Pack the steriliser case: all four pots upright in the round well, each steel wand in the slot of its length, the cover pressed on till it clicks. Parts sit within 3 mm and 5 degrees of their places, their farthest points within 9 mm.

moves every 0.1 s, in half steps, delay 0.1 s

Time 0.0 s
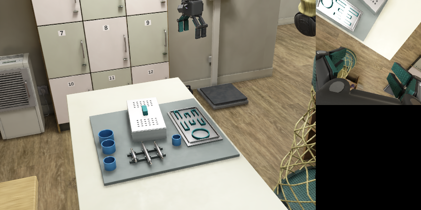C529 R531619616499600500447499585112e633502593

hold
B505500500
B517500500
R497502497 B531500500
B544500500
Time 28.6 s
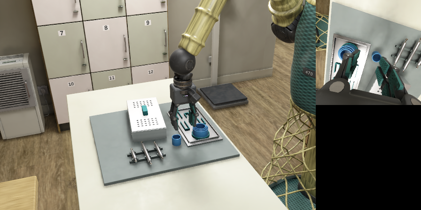C529 R515669515500600501404501472055e579520560

R487524494e484518491
R498512499e495508496
Re501500498
R502500501
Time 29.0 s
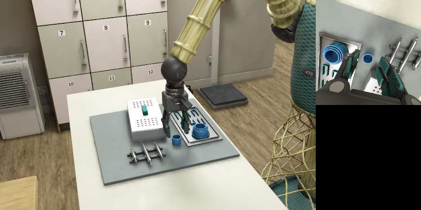C529 R510674513500600500404500472055e574525558

hold
hold
R502514501
R504528500500500500487
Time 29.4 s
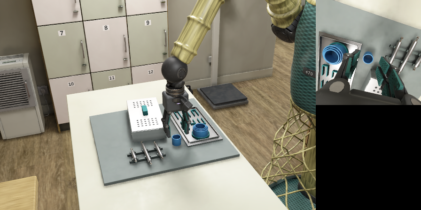C529 R510674513500600500404500472055e574525558

R503532499
R500526500
R500512500
R502502501
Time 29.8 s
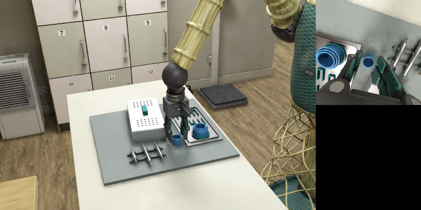C529 R510680513500600500404500472042e572528556

hold
R500500500500500500487
hold
hold
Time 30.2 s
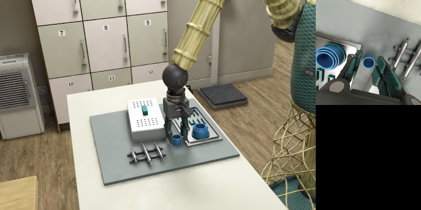C529 R510680513500600500404500472042e571528556

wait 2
R502500501500500500497
R502500501500500500497
R500500500500500500497
hold
R500492500
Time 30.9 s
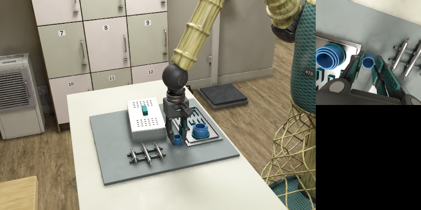C529 R510680513500600500404500472032e571528556

R502476501
R511458505
R526442511
R546436520e553446528
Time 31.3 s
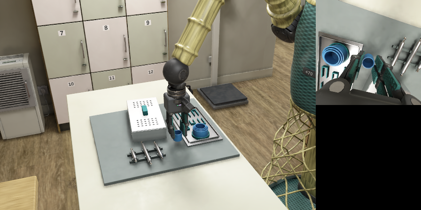C529 R512674514500600500404500472032e574525558

R562440527e561444529
R573454532500498500500e561448529
R576472536e556456527
R563492530e538472519
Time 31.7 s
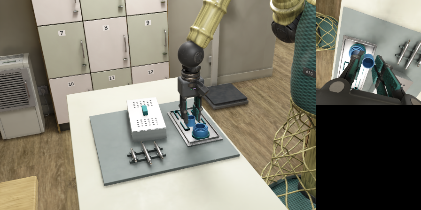C529 R525663520499600500404499472032e586513564

R538512517e511492505
R516522507e495504496
R505516502e493506495
R502506501e495504498
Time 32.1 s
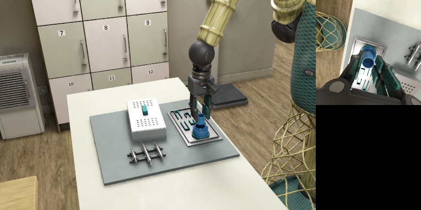C529 R533665524499600500404499472032e591510566

R502502501e496502498
Re498502499
hold
hold
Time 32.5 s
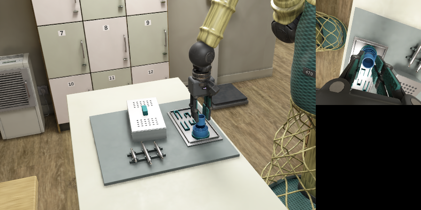C529 R533666524500600500404500472032e590510566

hold
hold
R500508500
R500516500
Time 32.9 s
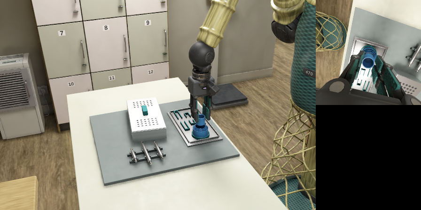C529 R533666524500600500404500472032e590510566

R500522500
R498524499
R501524498
R503520499
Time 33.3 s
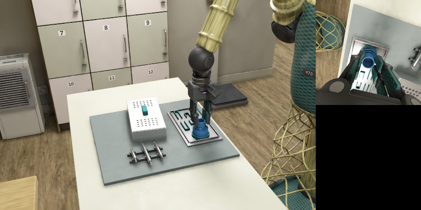C529 R533671524500600500404500472032e587513564

R503516499
R500512500
R500508500
hold
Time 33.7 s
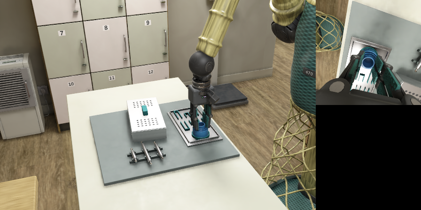C529 R533674524500600500404500472032e585515562

hold
hold
R500500500500500500510
R500500500500500500506
hold
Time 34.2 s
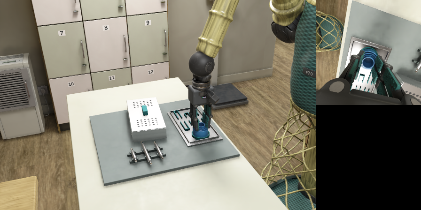C529 R533674524500600500404500472032e585515562

hold
hold
hold
R498480499
R493462497
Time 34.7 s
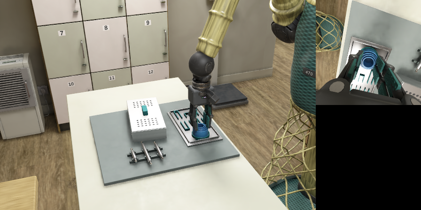C529 R533674524500600500404500472038e585515562

R468454484506500501500e527496483
R438460468514500504497e525516454
R418472453520500504500e495534452
R409484449522500505500e458544466
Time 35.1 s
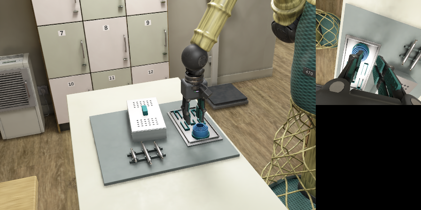C529 R524665519498600506404500472035e590514559

R404494451521500507500e440552473
R401500452520500509500e439562469
R404508449523500508500e439572465
R407514448523500508500e440582458
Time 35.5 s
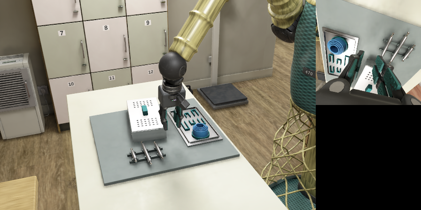C529 R503663509494597522404501472035e578526553

R410524452520498509500e447590453
R416534457518498508500e444592462
R443540471513500506500e455576474
R470542485507500503500e475554478
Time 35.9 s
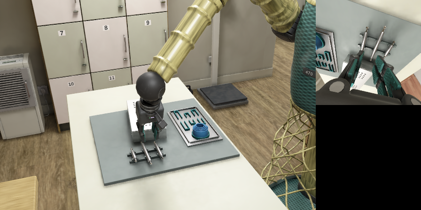C529 R485669499490592537404501472035e565545544

R492528494503498503500e491528485
R501512498
hold
hold
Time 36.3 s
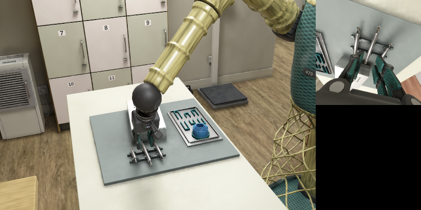C529 R482674497488591539404500471035e562552542

hold
R503512499
R504522502500500500493
R504528502
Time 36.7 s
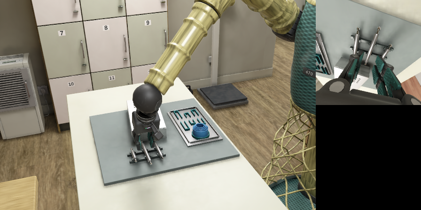C529 R483676497488591539404500471035e562552541

R502524501500500500492
R502522501
R500518500
R500512500
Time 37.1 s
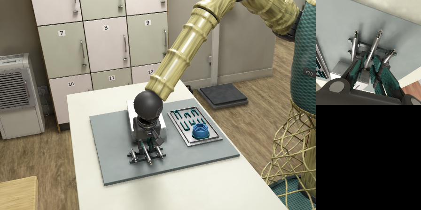C529 R483681498488591539404500471022e561555540

hold
hold
R500498500500500500487
hold
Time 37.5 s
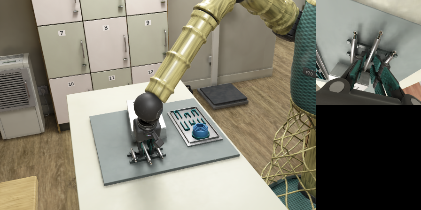C529 R483682498488591539404500471022e560556540

hold
hold
hold
R500498500500500500497
R500498500500500500506
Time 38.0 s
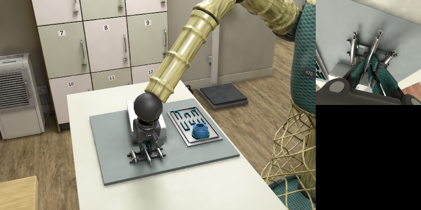C529 R483682498488591539404500471011e560556540

hold
R503500499
hold
hold
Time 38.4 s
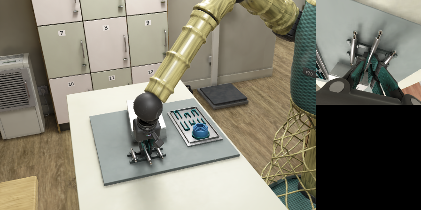C529 R483682498489591539404500471011e560556540

hold
R499480502
R501458503
R506432507
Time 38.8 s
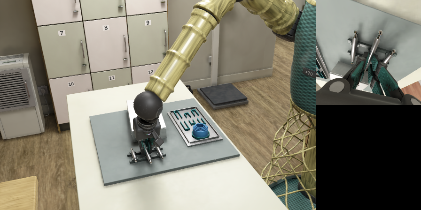C529 R483679498488591539404500471011e560555540

R512416516
R522412534
R532422551
R544442569
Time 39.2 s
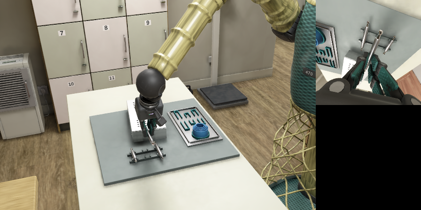C529 R486663503488591539404500471011e566543545

R551464583
R553486589
R555502589
R554516587
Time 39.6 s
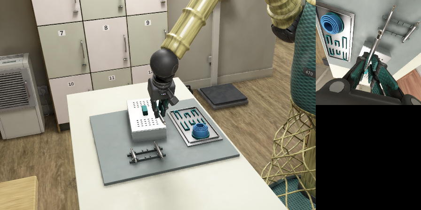C529 R497656521488591539404499471011e574527555

R554526585
R551536583
R548542580
R546552575
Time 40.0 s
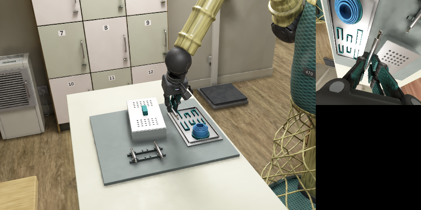C529 R508663539488591539404500471011e580519560

R542556564
R529554543
R513544521
R504528506
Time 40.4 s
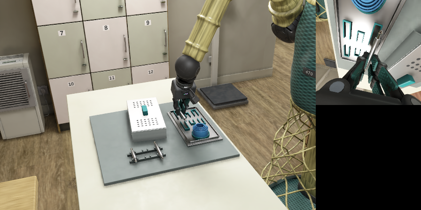C529 R515674551488591539404500471011e579520560

R502512501
hold
hold
R500500500
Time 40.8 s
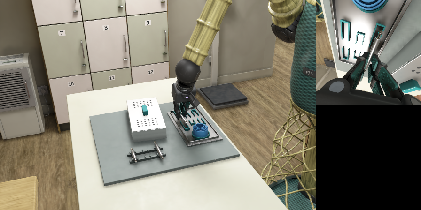C529 R515677552488591539404500471011e578522558

hold
hold
hold
R503506499
R503514499500502500500
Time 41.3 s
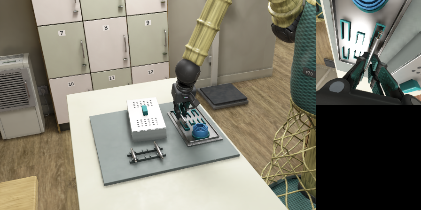C529 R515677552488591539404500471011e578522558

R503520499
R500518500
R500514500
R500510500
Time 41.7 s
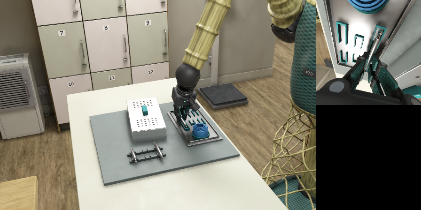C529 R515681551489591539404500472011e577524556

hold
hold
R502502501500500500510
R502502501500500500507
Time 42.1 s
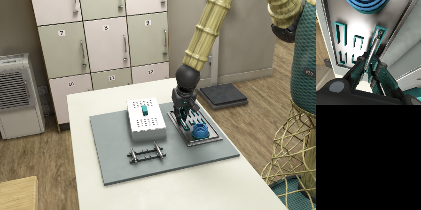C529 R515682551489591539404500472011e576525555

hold
R498502499
hold
hold
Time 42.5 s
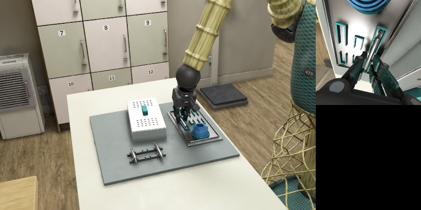C529 R516682551489591539404500472018e576525555

R498482499
R497460497500500500504
R492436479
R484426458499500502505
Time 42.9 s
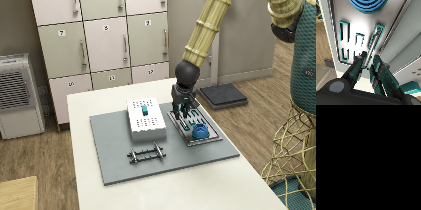C529 R515676551489591539404500472022e577523558

R471438433
R460458412500500500505
R456480402
R454494401500500500503
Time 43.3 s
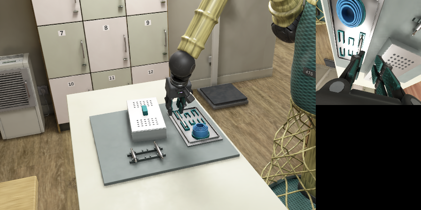C529 R508664535488591539404500472030e580520559

R455504399
R456514400
R458524401e459568458
R460532408e450570469
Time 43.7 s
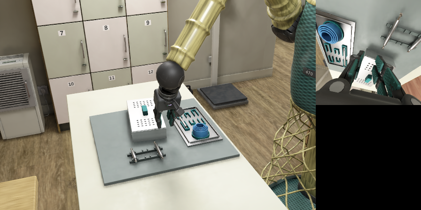C529 R499666513489591539404500472033e574531551

R469536436e459558478
R481536463e476544481
R494526484e489524486
R500512496e496510494
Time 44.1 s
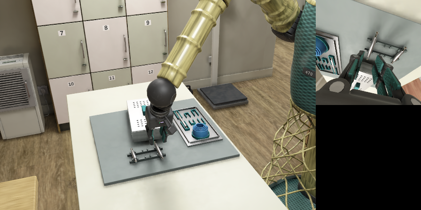C529 R493673501489591539404500472033e566543545

Re498502499
R501502503
hold
hold
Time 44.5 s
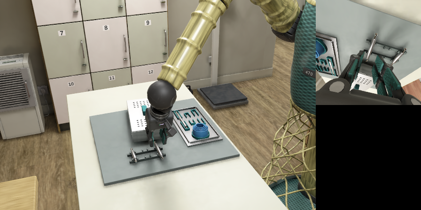C529 R493674501488591539404500472033e565545544

hold
R501510503502500501500
R503522503503498499495
R504528502
R500524500500500500494
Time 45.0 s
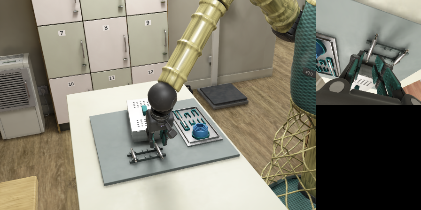C529 R493676501488591539404500471028e565546544

R499520502
R500518500
R500512500
hold
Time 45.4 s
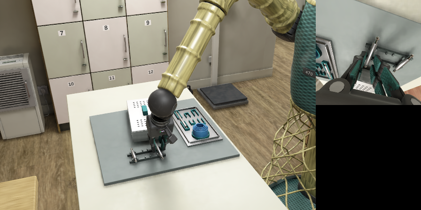C529 R493681501488591539404500471022e564549542

hold
R502498501500500500487
hold
hold
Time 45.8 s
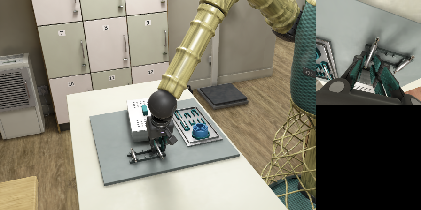C529 R493682501488591539404500471021e563549542

hold
hold
hold
R500482500
R504460502
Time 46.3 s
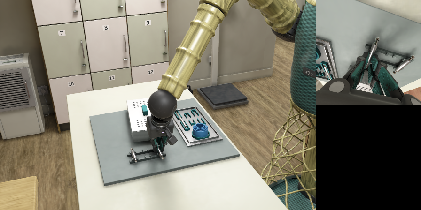C529 R493681501488591540404500471011e563549542

R510436511
R519422526
R533424545
R547438562
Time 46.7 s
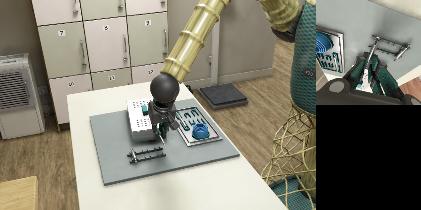C529 R496668505488591539404500471011e568540546

R555458574
R559476580
R560492583
R562500584
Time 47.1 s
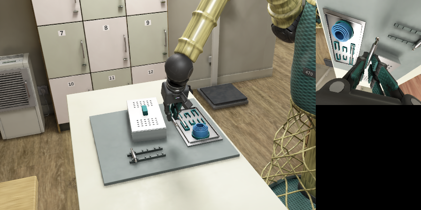C529 R508660521488591539404500471011e577524556

R562508584
R562516584
R558524582
R557532580
